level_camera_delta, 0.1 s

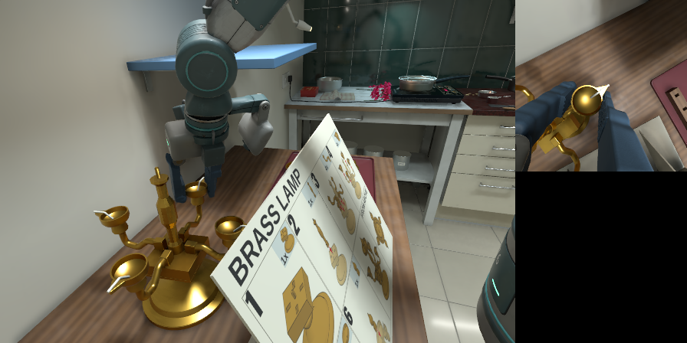R -111 260 453, -18 94 30, 90 3 43, 41. Base. Camera 412, -2 45 89, 100 5 0

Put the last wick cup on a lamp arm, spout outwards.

R500500499500500501515 B500500500
